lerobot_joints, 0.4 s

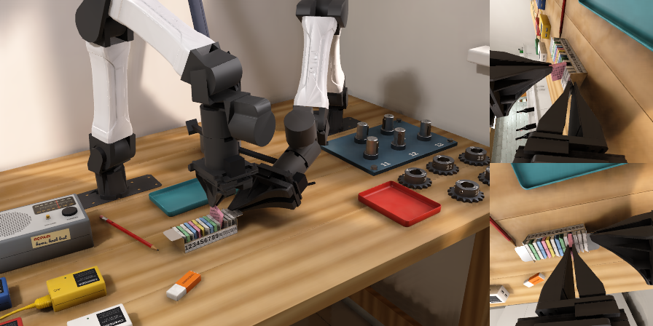R joints 20 8 109 61 90 18, 308 -195 862, 3 2 -100, -3 100 1, 5. L joints 50 31 125 -40 68 79, 306 -150 832, 26 -88 -40, -11 39 -92, 6. Camera 1063 -596 1347, -76 48 -44, 54 84 -3
{"right_j1.pos": 19.9, "right_j2.pos": 8.2, "right_j3.pos": 109.1, "right_j4.pos": 60.8, "right_j5.pos": 89.8, "right_j6.pos": 18.4, "right_grip.pos": 6, "left_j1.pos": 49.6, "left_j2.pos": 30.9, "left_j3.pos": 124.8, "left_j4.pos": -39.9, "left_j5.pos": 68.0, "left_j6.pos": 79.4, "left_grip.pos": 8}

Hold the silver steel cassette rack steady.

{"right_j1.pos": 19.8, "right_j2.pos": 8.3, "right_j3.pos": 110.1, "right_j4.pos": 59.3, "right_j5.pos": 90.0, "right_j6.pos": 18.1, "right_grip.pos": 0, "left_j1.pos": 49.6, "left_j2.pos": 31.0, "left_j3.pos": 124.8, "left_j4.pos": -39.9, "left_j5.pos": 68.0, "left_j6.pos": 79.4, "left_grip.pos": 6}
